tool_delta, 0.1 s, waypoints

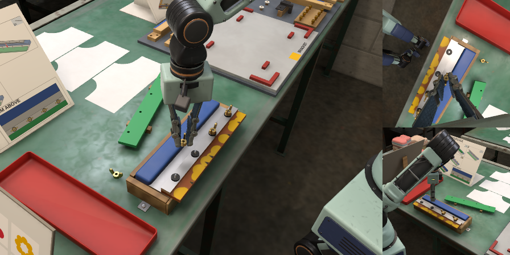R 13 576 553, 0 100 -1, -98 0 -18, 14. Base. Camera 1520, 4 70 71, 100 -5 0

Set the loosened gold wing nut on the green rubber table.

R483590498500499595486 B500500500
